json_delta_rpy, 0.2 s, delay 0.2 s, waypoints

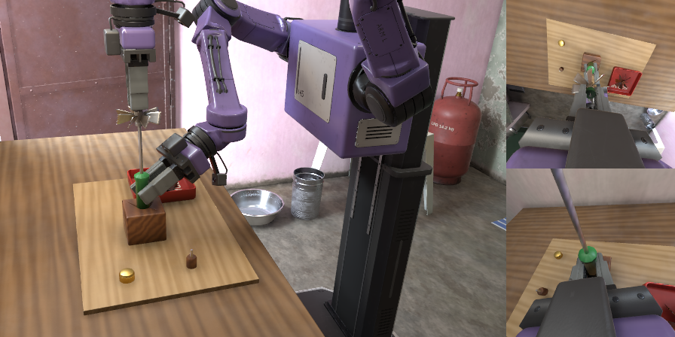R 548 205 98, 82 28 -50, 33 -94 0, 21. L 550 205 271, 0 0 -100, 4 -100 0, 19. Base. Camera 633 1028 521, -31 -86 -41, -95 31 5

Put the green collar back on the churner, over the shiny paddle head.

{"right": {"position": {"x": -0.2, "y": -0.3, "z": -0.6}, "rotation": {"roll": -0.1, "pitch": 0.6, "yaw": -0.2}, "grip": 0.00}, "left": {"position": {"x": 0.3, "y": 0.1, "z": -8.6}, "rotation": {"roll": -0.4, "pitch": -0.2, "yaw": 0.3}, "grip": 0.15}, "base": {"forward": -0.2, "left": 0.0, "turn_left": 0.0}}
